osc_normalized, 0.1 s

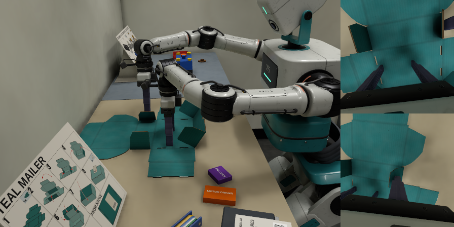R 599 -95 853, 1 11 -99, -1 -99 -11, 0. L 498 48 815, 1 0 -100, -1 -100 0, 100. Base. Camera 424 1029 1358, 7 -91 -42, -100 -5 -5

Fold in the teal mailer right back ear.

[-0.001, 0.047, -0.073, 0.000, 0.000, 0.000, 0.98, 0.000, 0.000, 0.000, 0.000, 0.000, 0.000, -0.56, 0.000, 0.000, 0.000]
